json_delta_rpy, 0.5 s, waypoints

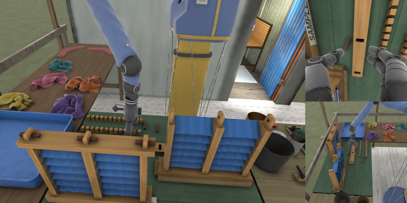R 784 -425 924, 10 -5 -99, -99 1 -10, 70, tips 0 -47 177, 15 45 178, -15 45 178. Base. Camera 1441 -306 1613, -81 -2 -59, -5 100 4

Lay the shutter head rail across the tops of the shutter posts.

{"arm": {"position": {"x": -3.4, "y": -30.5, "z": -53.3}, "rotation": {"roll": 2.9, "pitch": 5.9, "yaw": 1.3}, "thumb": {"thumb_x": 0.0, "thumb_y": 0.3, "thumb_z": -0.1}, "index": {"index_x": 0.0, "index_y": 0.3, "index_z": 0.0}, "middle": {"middle_x": 0.0, "middle_y": 0.3, "middle_z": 0.0}}, "base": {"forward": 0.5, "left": 0.1, "turn_left": 0.0}}
